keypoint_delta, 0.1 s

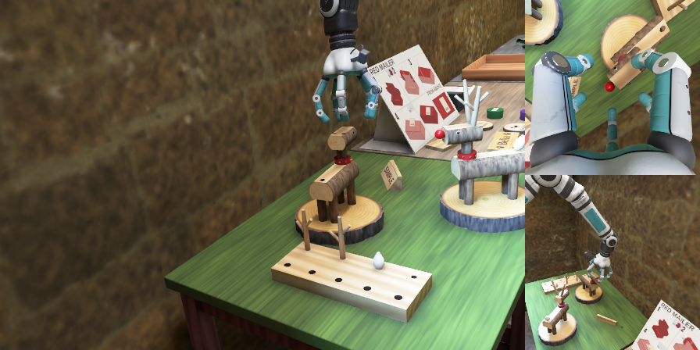R 160 312 1104, -1 96 -26, -79 15 59, 94, tips 0 -55 147, 53 -17 146, 32 44 146, -33 44 146, -53 -17 146. Base. Camera 544, -5 36 93, 99 13 0

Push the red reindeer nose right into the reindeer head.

R490494481521510534498501516i500500500m500500500r500500500l500500500 B500500500
